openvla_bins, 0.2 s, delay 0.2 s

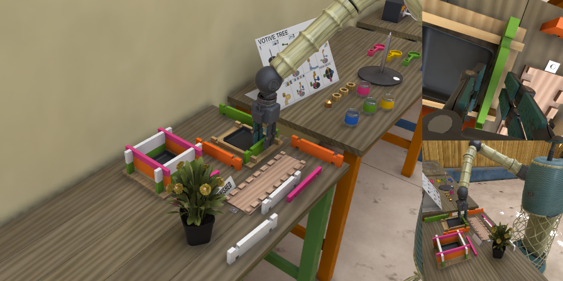R 180 -3 1510, -1 82 58, 76 38 -53, 34. Base. Camera 911, 0 -82 -57

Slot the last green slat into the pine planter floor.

127 114 122 128 131 132 78 128 128 128
